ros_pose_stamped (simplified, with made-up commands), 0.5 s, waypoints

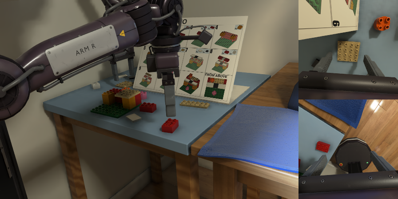R 373 45 886, 0 0 -100, 0 -100 0, 110. L 193 596 807, 0 0 -100, -66 -76 0, 79. Base. Camera 365 -581 1129, -6 93 -35, 100 3 -9
right_pose: {position: {x: 0.3729, y: 0.0448, z: 0.8856}, orientation: {x: 1.000, y: 0.000, z: -0.001, w: 0.001}}
right_gripper: {position: 0.1100}
left_pose: {position: {x: 0.1927, y: 0.5961, z: 0.8066}, orientation: {x: 0.937, y: -0.350, z: 0.001, w: 0.001}}
left_gripper: {position: 0.0793}
base: {forward: 0.0000, left: 0.0000, turn_left: 0.000}

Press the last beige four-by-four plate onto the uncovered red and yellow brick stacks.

right_pose: {position: {x: 0.3733, y: 0.0453, z: 0.8854}, orientation: {x: 1.000, y: 0.000, z: -0.001, w: 0.001}}
left_pose: {position: {x: 0.1937, y: 0.5958, z: 0.7862}, orientation: {x: 0.939, y: -0.345, z: -0.002, w: 0.002}}
base: {forward: 0.0000, left: -0.0005, turn_left: 0.000}
